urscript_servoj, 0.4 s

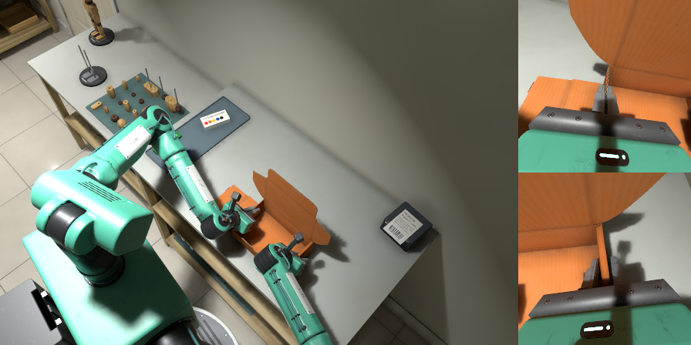R joints 45 29 -83 108 9 -84 71, 548 -82 28, 63 -6 -78, 12 -98 17, 23. L joints 65 35 -115 116 -3 -85 115, 532 146 47, 81 9 -57, 11 -99 0, 2. Torso joints 715. Base. Camera 89 -427 1380, 35 43 -83, 79 -62 0
servoj([0.7841, 0.5064, -1.4539, 1.8888, 0.1537, -1.4595, 1.2417]) # right
rq_move(201) # right
servoj([1.1305, 0.6064, -2.0133, 2.0249, -0.0537, -1.4851, 2.0076]) # left
rq_move(250) # left
set_torso([0.715])
set_base([0.000, 0.000, 0.0000])

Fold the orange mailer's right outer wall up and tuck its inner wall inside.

servoj([0.7875, 0.5045, -1.4782, 1.8831, 0.1143, -1.4547, 1.2649]) # right
rq_move(189) # right
servoj([1.1225, 0.6113, -2.0205, 2.0731, -0.0885, -1.5463, 2.0070]) # left
rq_move(194) # left
set_torso([0.713])
set_base([0.000, 0.000, 0.0006])
